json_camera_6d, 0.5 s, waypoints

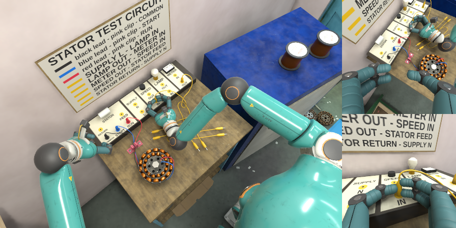R -71 -70 1043, -43 -76 48, 90 -42 13, 4, tips 0 -11 129, 12 9 131, -12 10 131. L -240 93 780, 17 -4 98, 94 31 -15, 29, tips 0 24 130, 12 -23 131, -12 -22 131. Base. Camera 942, -3 -46 -88
{"right": {"position": [-0.071, -0.070, 1.043], "rotation": [-0.104, -0.489, -0.866, 0.898, -0.421, 0.130], "gripper": 0.004, "thumb": [0.000, -0.011, 0.129], "index": [0.012, 0.009, 0.131], "middle": [-0.012, 0.010, 0.131]}, "left": {"position": [-0.240, 0.093, 0.780], "rotation": [0.296, -0.951, -0.093, 0.940, 0.307, -0.148], "gripper": 0.029, "thumb": [0.000, 0.024, 0.130], "index": [0.012, -0.023, 0.131], "middle": [-0.012, -0.022, 0.131]}, "base": [0.000, 0.000, 0.000]}

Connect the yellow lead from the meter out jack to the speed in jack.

{"right": {"position": [-0.069, -0.070, 1.039], "rotation": [-0.111, -0.480, -0.870, 0.897, -0.425, 0.120], "gripper": 0.032, "thumb": [0.000, -0.025, 0.130], "index": [0.012, 0.023, 0.131], "middle": [-0.012, 0.026, 0.131]}, "left": {"position": [-0.240, 0.092, 0.780], "rotation": [0.296, -0.951, -0.092, 0.940, 0.307, -0.148], "gripper": 0.029, "thumb": [0.000, 0.023, 0.130], "index": [0.012, -0.023, 0.131], "middle": [-0.012, -0.022, 0.131]}, "base": [0.000, 0.000, 0.000]}
